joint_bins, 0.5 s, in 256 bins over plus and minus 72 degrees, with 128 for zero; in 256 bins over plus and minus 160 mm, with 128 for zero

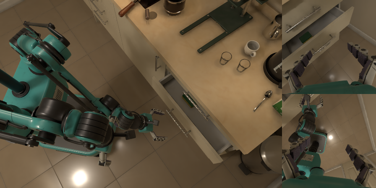R joints 3 15 96 0 90 -3, 547 -207 1118, 0 0 -100, 0 -100 0, 116. L joints -27 58 146 -34 58 51, 726 -43 803, 68 18 -71, 25 -97 0, 116. Torso joints 121. Camera 704 -284 1851, -11 35 -93, 98 18 -5

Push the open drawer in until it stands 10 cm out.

done
